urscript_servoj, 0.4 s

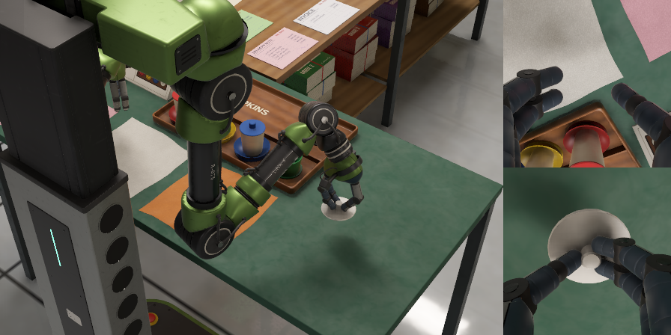R joints 14 -11 132 -39 -103 -124, 355 -364 894, -1 -1 -100, -8 100 -1, 8, tips 0 -12 145, 12 12 146, -12 13 146. L joints 13 -23 143 -25 -88 -145, 322 325 903, 0 0 -100, 58 81 0, 44, tips 0 31 146, 12 -30 147, -12 -30 147. Torso joints 606. Base. Camera -771 -979 2168, 58 45 -67, 61 -79 -1
servoj([0.2523, -0.1880, 2.3038, -0.6853, -1.7913, -2.1701]) # right
rq_move(239) # right
set_thumb([0.000, -0.012, 0.145]) # right
set_index([0.012, 0.012, 0.146]) # right
set_middle([-0.012, 0.013, 0.146]) # right
servoj([0.2259, -0.3950, 2.4922, -0.4436, -1.5388, -2.5355]) # left
rq_move(166) # left
set_thumb([0.000, 0.031, 0.146]) # left
set_index([0.012, -0.030, 0.147]) # left
set_middle([-0.012, -0.030, 0.147]) # left
set_torso([0.606])
set_base([0.000, 0.000, 0.0000])

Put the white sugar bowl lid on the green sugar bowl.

servoj([-0.0299, -0.1280, 2.2615, -0.6858, -1.8154, -2.1668]) # right
rq_move(255) # right
set_thumb([0.000, -0.006, 0.142]) # right
set_index([0.012, 0.008, 0.144]) # right
set_middle([-0.012, 0.005, 0.143]) # right
servoj([0.2266, -0.3951, 2.4924, -0.4427, -1.5385, -2.5359]) # left
set_base([0.000, 0.000, 0.0002])
